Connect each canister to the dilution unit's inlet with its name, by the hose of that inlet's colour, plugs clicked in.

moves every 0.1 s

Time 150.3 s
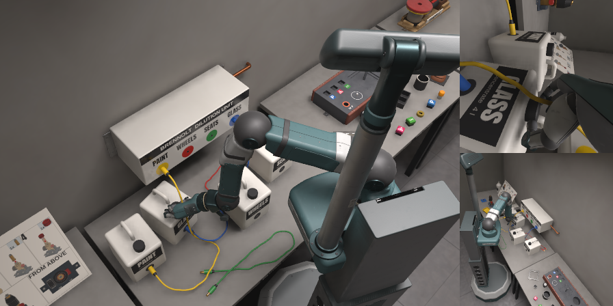C552 R452829445450562561419492442020t515522607i517569608m506545563e515708430

R519497484499498501500t504525489i505476488
R519496484499498501500
R519496484498498501500
R520497484
R520497486498499501500t504526488i505476486
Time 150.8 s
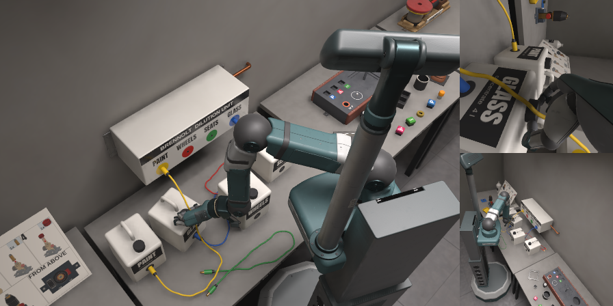C552 R460829438448563558421490440020t514522608i517569609m506545563e515707426

R519497487498499501500
R516497488499498501500
R514497489
R511498491499499500500
R507500494
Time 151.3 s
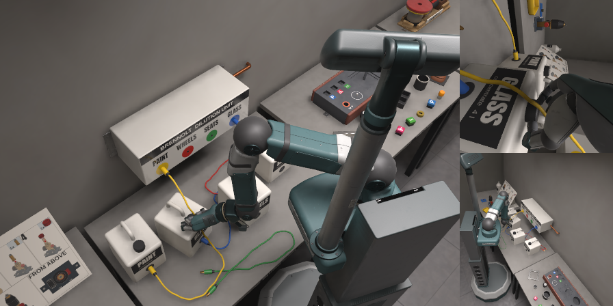C552 R466829433447563556422489438020t514522608i518569609m506545563e514707424

R504501497
hold
hold
R501500500
hold
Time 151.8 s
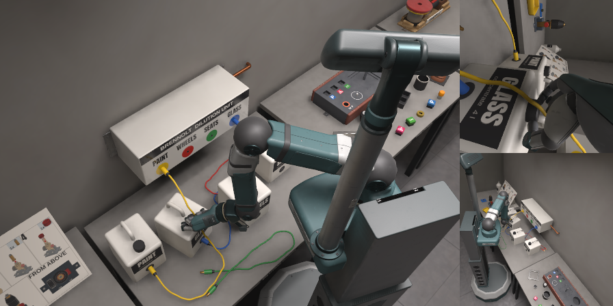C552 R466829433447564556422489438019t514523607i518569609m506545563e514707424

hold
hold
R503500498t505524490i504477488
R504500497t504514498i502487497m500499504
Rt502497505i499504505m500498508
R504500498t501489506i498514506m500500506
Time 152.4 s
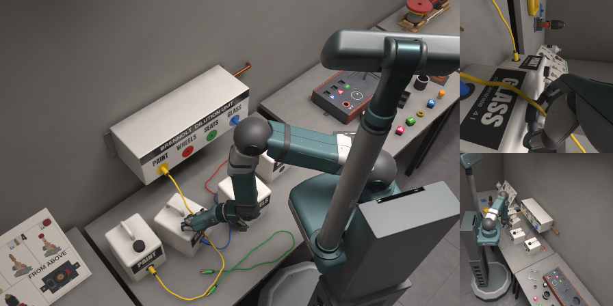C552 R466829433447563556422489438020t513522609i517570610m506544565e514707424

Rt501487504i498515504m500500507
Rt500490503i499512502m500500507
R500500500t500495501i500503500m500500507
Ri500499500m500501505
R502500498t501498500
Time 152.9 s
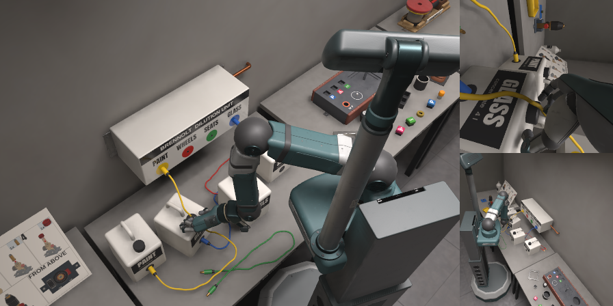C552 R467829433446563556422489438039t513510614i515584615m506543575e514707424

R506498494499499500500t502498500
R514494488497499499500t503499500m499500501
R521489482493500498500t502500500
R527483478489502497500t501501500m500500498
R528479478487502496500
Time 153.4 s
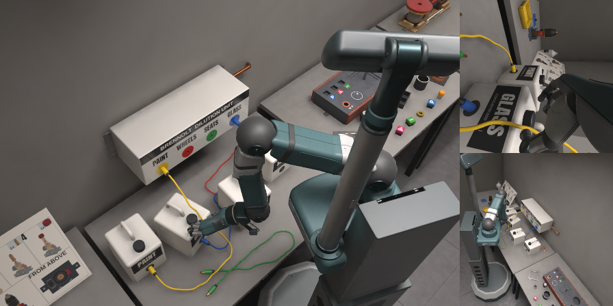C552 R476824425448570549422485439040t515509614i515584615m506544577e516701419

R519486486492502497500t500501500
R507495495497501499500m500500499
hold
hold
hold
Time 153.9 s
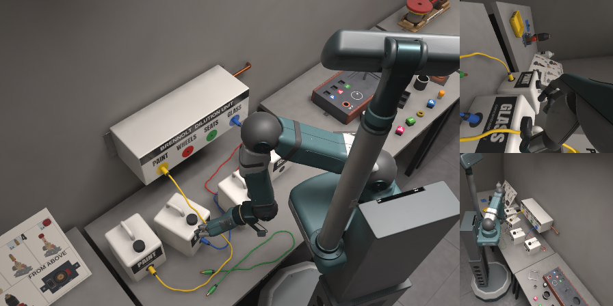C552 R481821421451575544420482442039t515510614i515584615m506544575e518696417

R500500500
hold
Rt500501499i500499498
R500493504499502499500t500502498i500499500
R500483509497504496500t500507499i501493499m500500498
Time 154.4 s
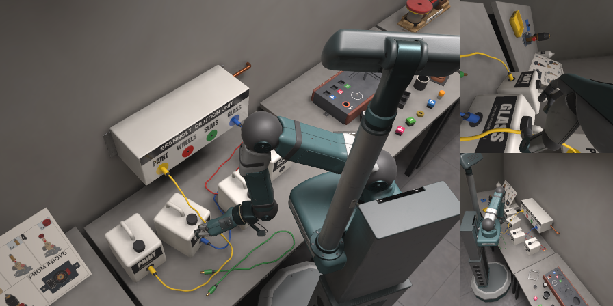C552 R480820422452576544420482443037t515511613i515583614m506544575e519695418

R497481516495508493500t500502496i500498496m500499500
R491486524493511491500t500504500i501495499m500499499
R488492528492513491500t500510498i501490497m500500497
R490496530491514492500t500500501i500499499m500501500
R497498532491514493500t500503499i500498498m500500499
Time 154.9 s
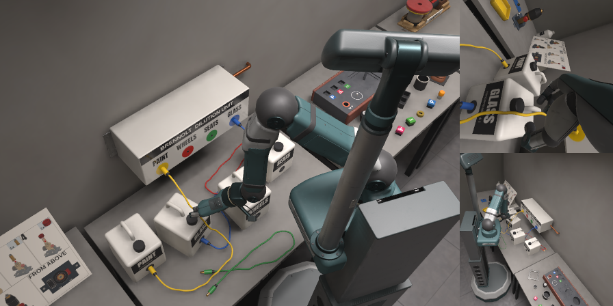C552 R477814434472587540408488462023t515520611i516573611m506544572e527682425

R504499534492515495500t500493499i499508500m500500502
R513498534492515497500t500495498i499505500
R522498534493516499500
R529499535494517500500
R532500534494517501500
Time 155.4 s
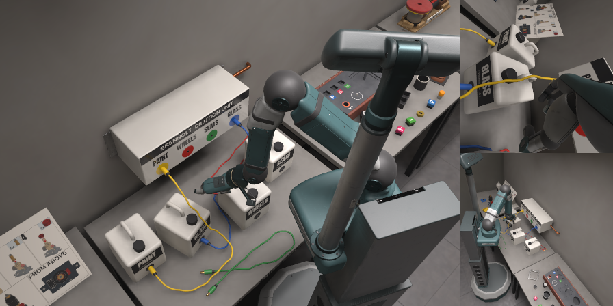C552 R486814451488594532401490493033t515514610i515580611m506544574e532679437

R533500533495517502500
R533500532495517503500
R530501532495517502500
R527503532494517502500
R524504531494517502500
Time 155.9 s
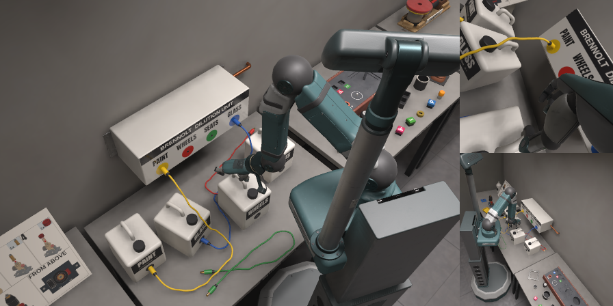C552 R503814468493597525404486526033t515514609i515580611m506544574e538678449

R521504531494516501500
R519504532494516501500
R518505532494516501500
R518505532493517502500
R518504533494517502500
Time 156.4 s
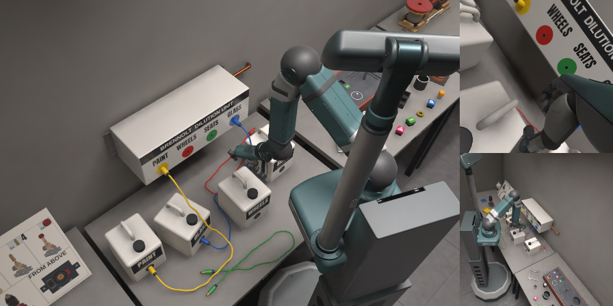C552 R513817483496599514418489556033t515514609i515580611m506544574e544680460

R520504534494517502500
R521504533495517502500
R523503533495517503500
R524502531495517503500
R526500529496517503500
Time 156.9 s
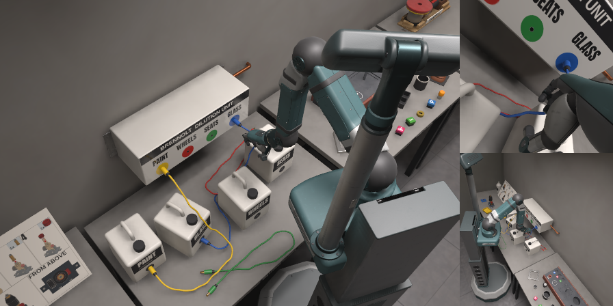C552 R523819500493600504440493580033t515514609i515580611m506544574e553681470

R529499526496517504500
R531497522496517505500
R532495518496517505500
R534494513496517505500
R535495509496518506500i499501499
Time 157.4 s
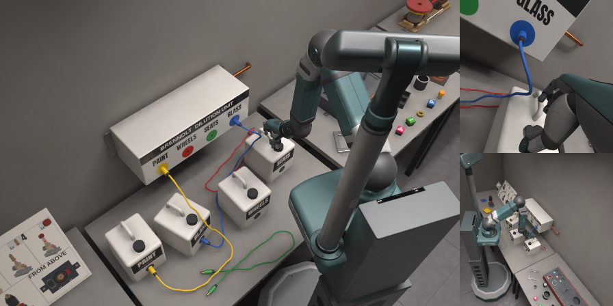C552 R537817510487599501465495594033t515514609i515580611m506544574e564679476

R530501506497516506500
R524509502498512504500
R515510501499507502500
R507505501499503501500
R502501501500501500500
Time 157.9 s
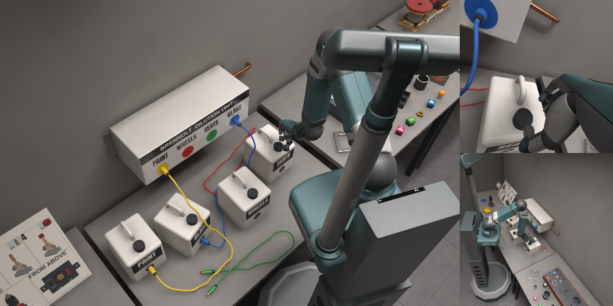C552 R549820512479598500487498599034t515514609i515581610m506544574e569682480

hold
hold
hold
R498512500500499500500
R495524499
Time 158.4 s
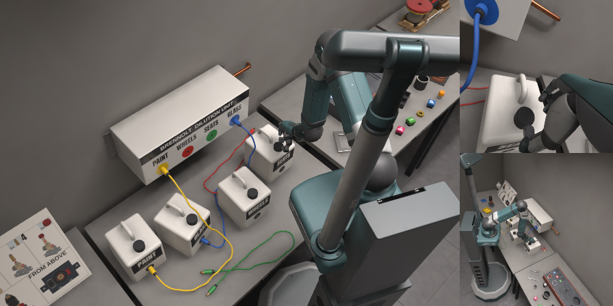C552 R549823512479598500487497599034t515514609i515581610m506544574e569684481

R494527500500499500500
R495521500500499500500
R497511499
R499503499
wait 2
Rt501504497i501494497
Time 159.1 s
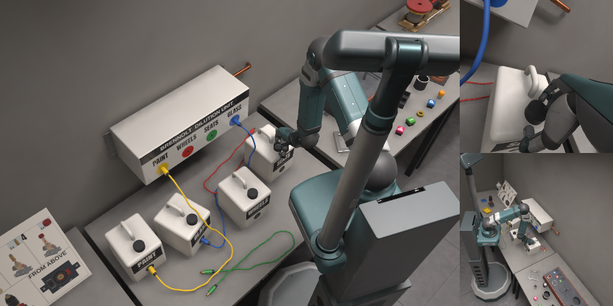C552 R547831512479598499485497599034t515514609i515581610m506544574e565693486

hold
Rt501504497
Rt501505499i501495500
Rt500505500
Ri500501500
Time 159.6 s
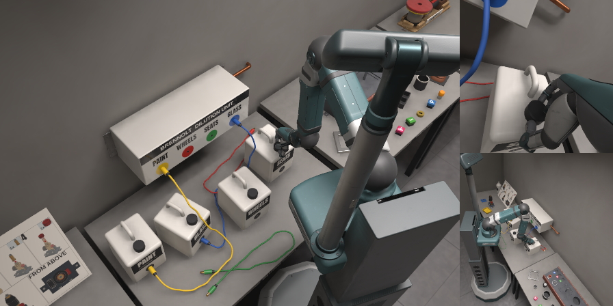C552 R547831512479598499485497599023t517521606i517573608m506544574e565693486

Ri500501500
hold
Rt501501500
Rt501503500
Rt500499500
Rt500507498i501491497m500500499
Rt501516494i503482493m500500497
Rt502522491i504478490
Rm500500497
R500500500t502523491i504478490m500500497
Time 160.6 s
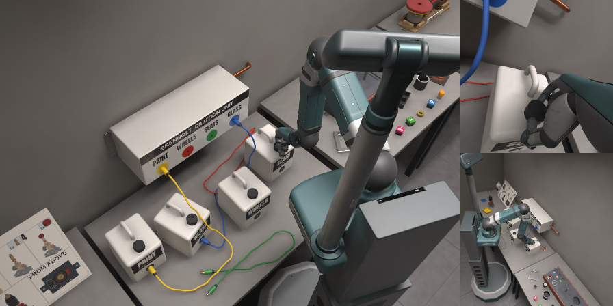C552 R547831512479598499485498599019t517524606i517573607m506544570e565693486

Rm500500497
Rm500500497
Rm500500497
R499499500
R500498499m500500497
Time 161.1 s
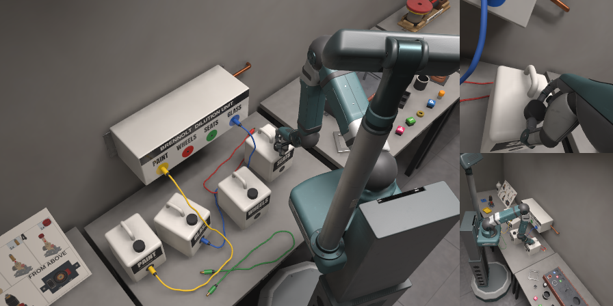C552 R547831512479598499486498599019t518524607i518573608m506544566e566692486

R501497497
R504497494
R508497491500501500500i503477488m500501498
R512497487
R515498485500502500500
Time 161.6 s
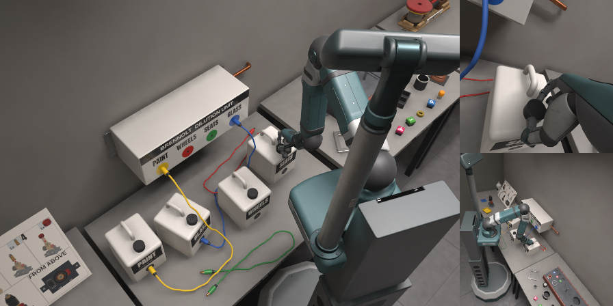C552 R551830509479598499487498599019t518526607i520574609m506545563e567692486

R517498483500502500500
R517498482500503500500
R517498483499503500500
R516498484
R513498486500502500500
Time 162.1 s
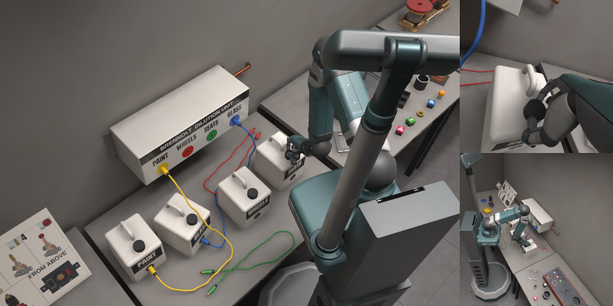C552 R558830501480598499492499600019t517526608i520574609m506545563e570693488

R509498490500502500500
R505498495
R503498497
hold
Rt504521489
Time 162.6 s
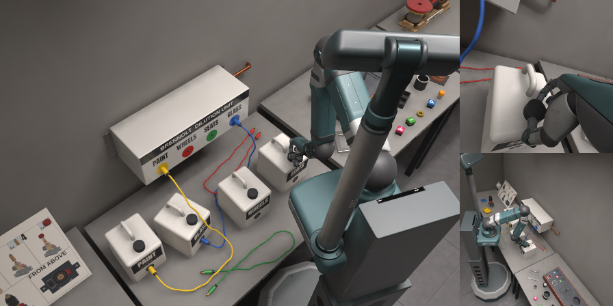C552 R560830499480598499493499600019t516526608i520574609m506545563e571693488

B496500500
B484500500
B470500500
B464500500
B470500500
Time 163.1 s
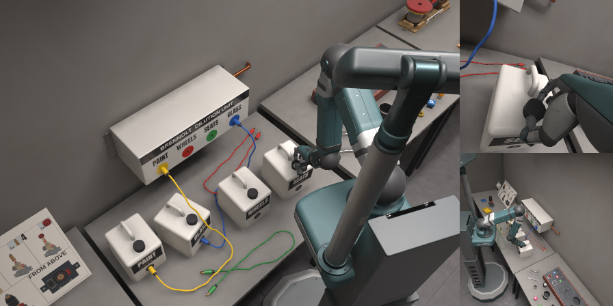C552 R564830487480598499493499600018t520526608i519574609m506545563e574693478

B485500500
hold
hold
hold
hold
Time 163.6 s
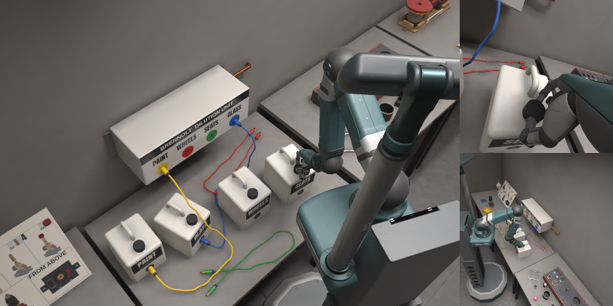C552 R565830485480598499493500600019t519524607i519572608m506545563e575693475

hold
hold
R499501500500500500500t501513495i501487495
R500502500t500501500i500498500
Rt500498500i500502500
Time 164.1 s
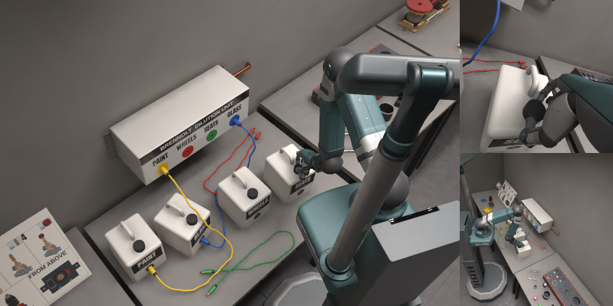C552 R565830485480598499493500600020t519524607i519572608m506545563e575693475

R499502500t499496500i500504500
Rt496492502i499507501m500499502
R500500500t497492501i498507501m500499506
R502494500t498495500i497503500
R503487500500501500500i498500499m500500506
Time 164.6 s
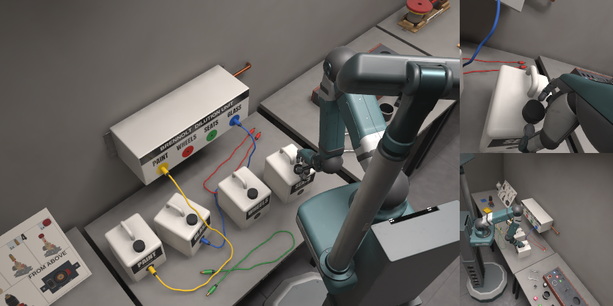C552 R565829485480598499493500600032t516515608i517580609m506544568e575693475

R505475500500502500500m500500506
R507468501500502500500
R505478501m500500503
hold
hold
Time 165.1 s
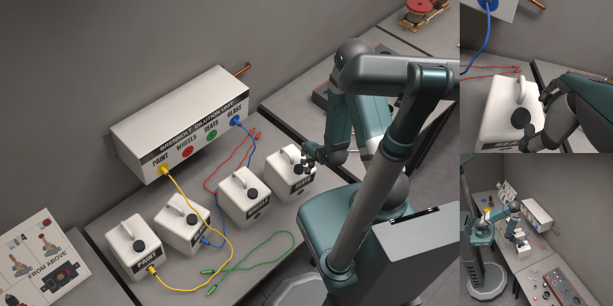C552 R567819485480598500496500600032t516515608i516580608m506544574e579681468

R499500501
R499500501t500504499i500494499
R498503504499499499500
R496505509498498498500t500504499
R496496517499497497500t501505499i501495500
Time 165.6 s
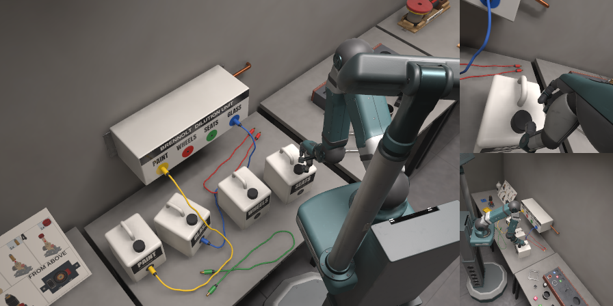C552 R566821488482598497493501600025t516519607i516574608m506544574e579682468

R497487525501494495500
R495490533502490492500t500503500
R491499539502487490500i500498500
R487504541502486490500t500501500i500499500
R484505538502486491500t500499500
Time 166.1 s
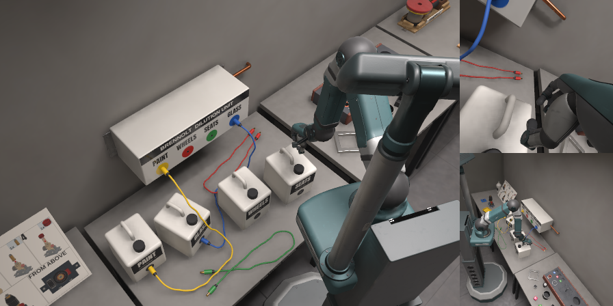C552 R562819508498600498473501596018t517523606i517569608m506544574e580679466

R483506535503485491500t500502499i500497499m500500499
R481507532503485491500t500501500i499500500m500500501
R480509529503485492500i500501500m500500501
R479510527504485492500
R479512525504485492500
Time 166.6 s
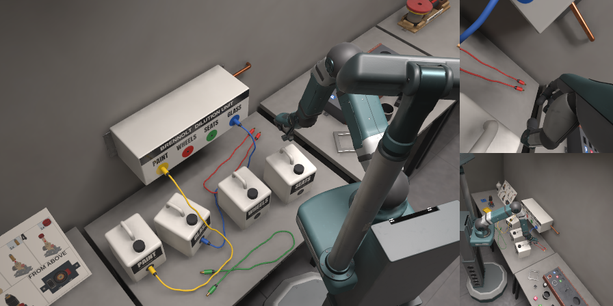C552 R552823525514599506446503584018t517524606i517570607m506544575e575686470

R479514523504485492500
R479516522505485492500
R479517523505485492500
R477519525504485492500
R476522526504485492500
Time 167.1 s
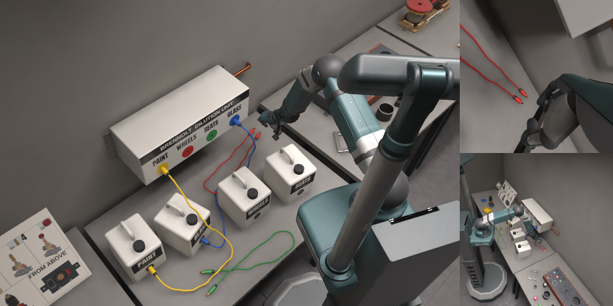C552 R541833539526595519425508566018t517524606i517570607m506544575e568700475

R477523526505485492500
R478523524505485492500
R481523521506485492500
R484522517507485492500
R487522513507486493500
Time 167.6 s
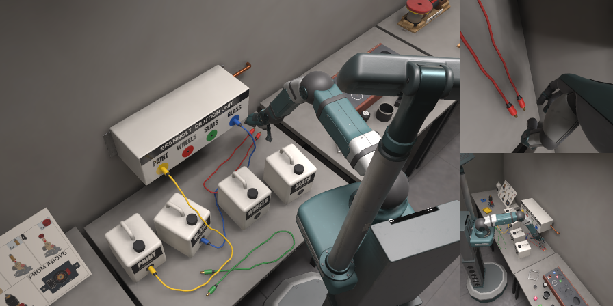C552 R531845551533587536411515543018t517524606i517570607m506544575e563718479

R490523511508487493500
R494527509507489494500
R497528507505492495500
R499518504503496498500
R500506501502499500500
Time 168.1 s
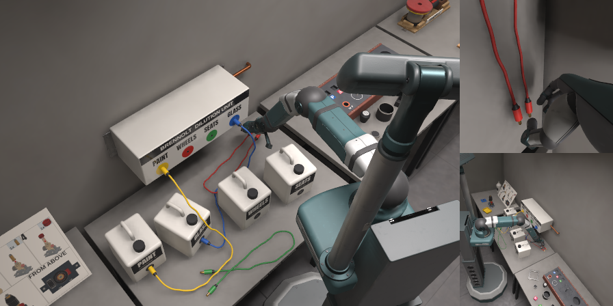C552 R529857555533581549407520531018t517524606i517570607m506544575e561734479

hold
R500499499500500500500
R499501499t501504500i501496500
R498510494500499500500t501506498i501495498m500500499
R497520491t501503500i500497500m500500499
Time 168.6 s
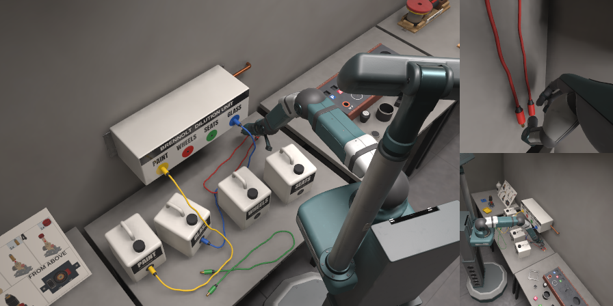C552 R528860554533580550407519531012t517528606i518566606m506544574e561735479

R500526497t500505498i500494498m500500499
R503525506500501500500t500500501i500500501m500500501
R505517512500502500500t500503499i501495499m500500499
R505507513t500498501i500502501m500500501
R504502508500501500500
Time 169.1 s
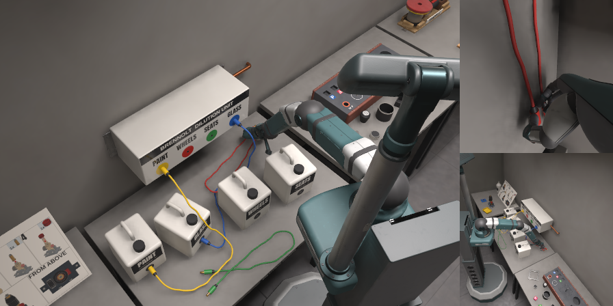C552 R530868558534580549407519532008t517530606i518563607m506543574e562747479

R502502503i499504502m500500501
R502502502
Ri499503502
hold
hold
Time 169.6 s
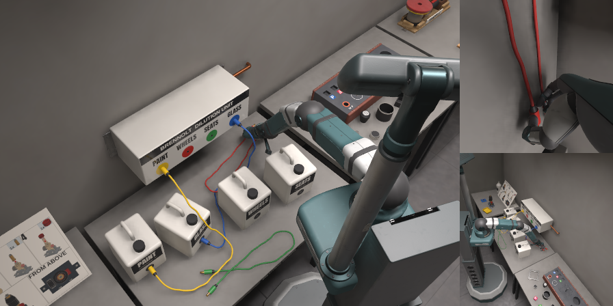C552 R530868558534580549407519533011t517529606i517565608m506544574e563748479

R502502501
hold
R501502501
Rt500505500i500496500
R501502500i500495500
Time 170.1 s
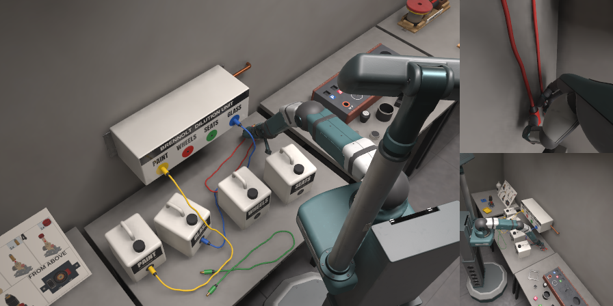C552 R529868558533581549407518533010t517529606i517565608m506544574e563748479

Ri501495500
Ri501495500
Rt500498500i500499500
Rt501507496i502490495m500500498
Rt502517490i503483489m500500497
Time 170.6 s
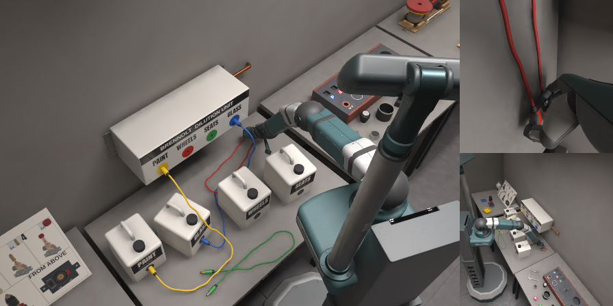C552 R529869558533581549407519533005t517532606i518560608m506543574e563748479

R503501501t503522487i505479486m500500497
Rt503522487m500500497
Ri503479486m500500497
Rt503523485m500500497
Rm500500497
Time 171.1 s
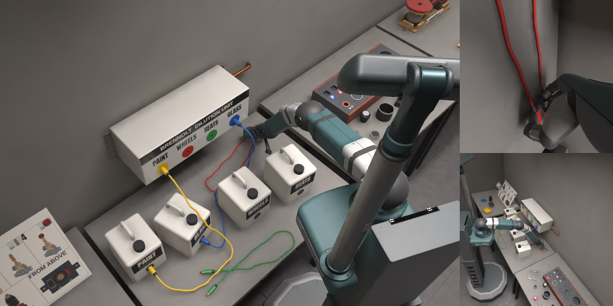C552 R530868558534581549407519533004t518533607i519559607m506544568e563748479

hold
Rm500500497
hold
R499490496499499499500m500500497
R497475489498498499500
R497461482495498497500
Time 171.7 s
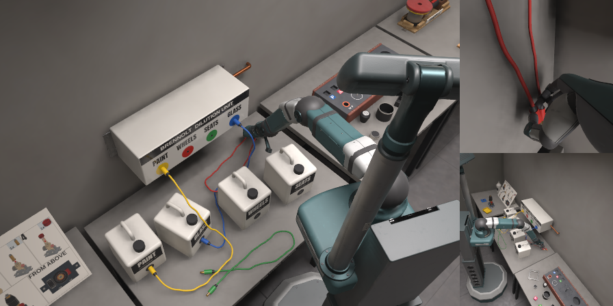C552 R529864556534581548407520531004t518533607i519560608m506544564e562741479

R499456474492497495500i505478485m500501499
R503455469492497495500
R508457466492496494500
R512459465494496494500
R516461464496496496500
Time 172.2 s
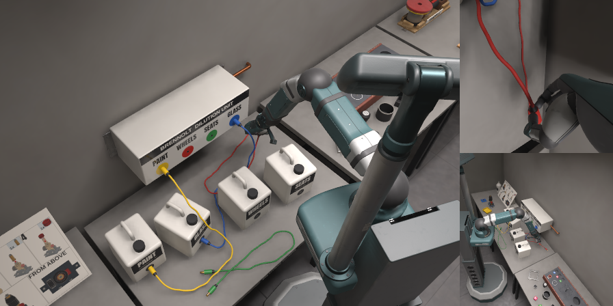C552 R532840539538583541408532521004t518533607i518559608m506545563e560710475

R518463463498495496500
R518464462500494497500
R515465460501493497500
R511467457501492497500
R503471454501490497500
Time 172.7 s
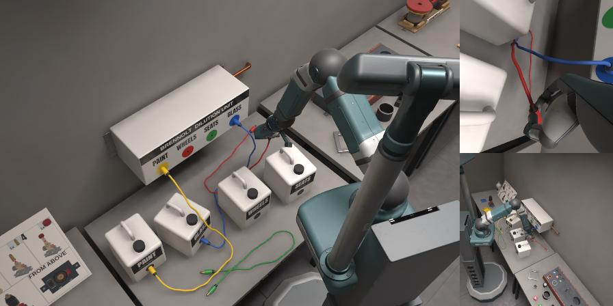C552 R539823520538581546408536512004t518533607i518559608m506545563e564685464

R495475451501487497500
R485481452501485497500
R476486454501484497500
R468490457500483497500
R462492460500483497500
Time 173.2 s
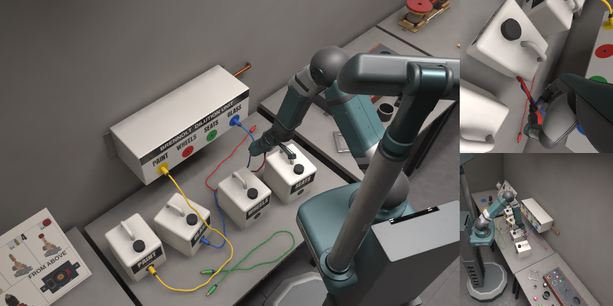C552 R530811493526577558410542485004t519533607i518559608m506545563e559673449

R457493466500483498500
R453495471500483498500
R449495477500484497500t502524484i505478485
R448494481500485497500t502523485i505479486
R447492483500486498500t502524484i505478485
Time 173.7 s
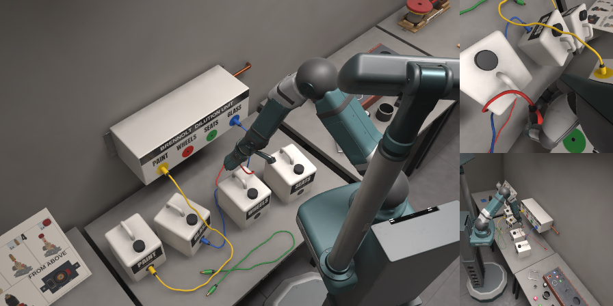C552 R507808481513576564420546462004t518533608i518559608m506545563e550674439

R447491484501487498500
R448490486501487497500
R448489488501488497500i505478484
R453490495501491498500
R462492503500495499500
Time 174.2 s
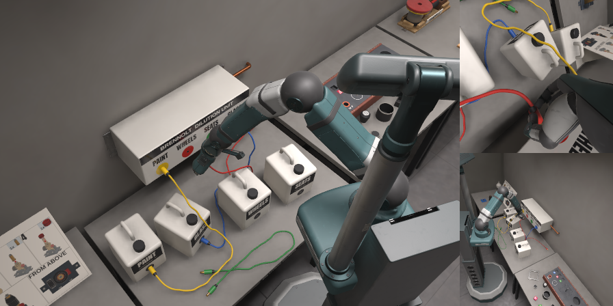C552 R476803475501574567435551444004t518533608i518559609m506545563e541678433

R476495505500498500500
R490498502
hold
Rt503522485i505480486m500501499
Rt502518489i503483490m500501498
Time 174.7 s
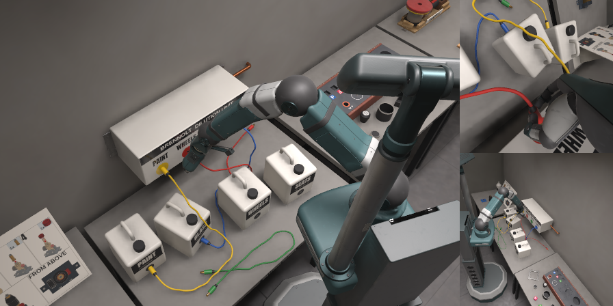C552 R470801476500574567436551443004t518533608i518559609m506545563e539681433

Rt502514491i503486492
Rt501512493i502488494
R501500500i502488493m500500501
hold
hold
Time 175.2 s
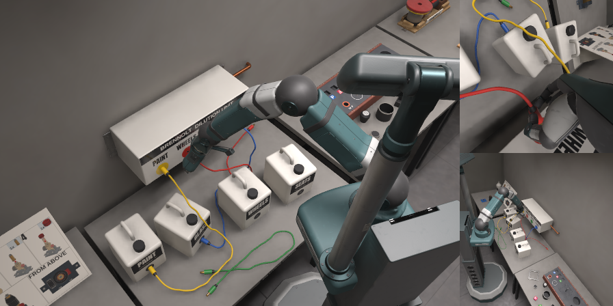C552 R470801476500574567436551443005t518533607i519559609m506546562e539681433

hold
hold
hold
R499500502
R498499504
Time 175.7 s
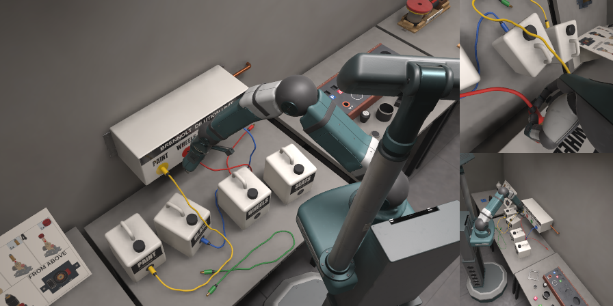C552 R469801477500574567436551443005t517533607i520559609m506546562e539681433

R497499505
R496499505
R496499504500501500500
R496499503
R496499503500500500500
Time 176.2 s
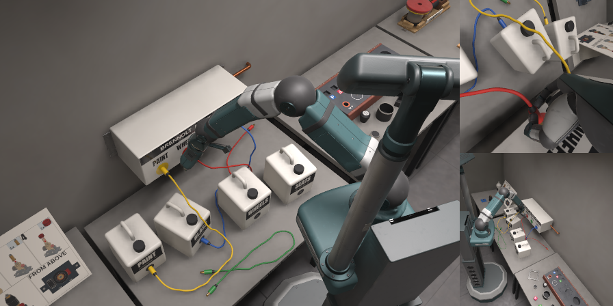C552 R467801479500574567436551443005t518533607i520559609m506546562e538682434

R496499503t503512494
Rt503514492i502486491
Rt502516491i502484490
Rt502519489i504482488
Rt502521488i505481487
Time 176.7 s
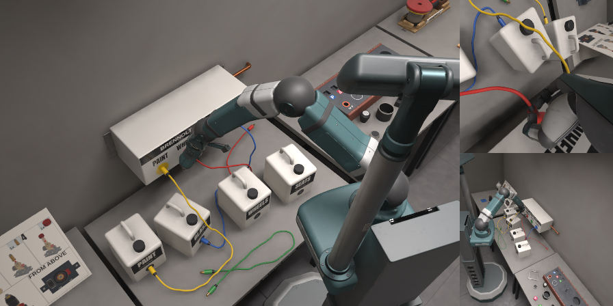C552 R467801479500574567436552443005t520533607i518559609m506546562e538683434

R499500502499501499500t502524485i505478484
R498499502497502496500
R493498507497502495500
R487499514
R486499516
